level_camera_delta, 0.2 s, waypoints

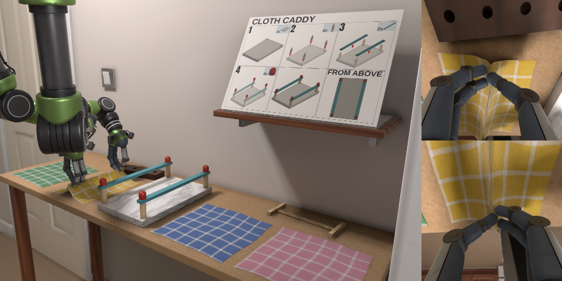R -475 449 1195, -3 100 2, 80 4 -59, 0, tips 0 0 142, 12 13 145, -12 15 145. L -351 449 1349, 4 100 -3, 80 -4 -59, 0, tips 0 1 144, 12 -15 145, -12 -12 147. Base. Camera 501, 0 24 97, 100 -1 0

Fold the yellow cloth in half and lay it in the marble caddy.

R510440490498500497500t500508496i500490497m500496498 L510440490496500494500t500487493i500505499m500515494 B500499500
